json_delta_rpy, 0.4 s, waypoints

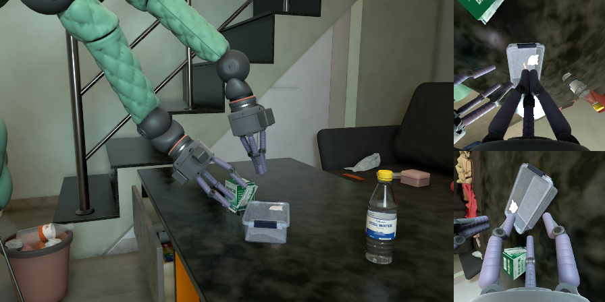R 641 175 549, 74 -14 -66, -48 -80 -37, 54. L 709 204 601, 27 -5 -96, 91 35 24, 2. Camera 614 -655 807, 2 98 -19, 100 -2 0

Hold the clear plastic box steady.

{"right": {"position": {"x": 12.8, "y": -5.1, "z": -28.1}}, "left": {"position": {"x": 0.2, "y": -2.7, "z": -4.2}, "grip": 0.00}}
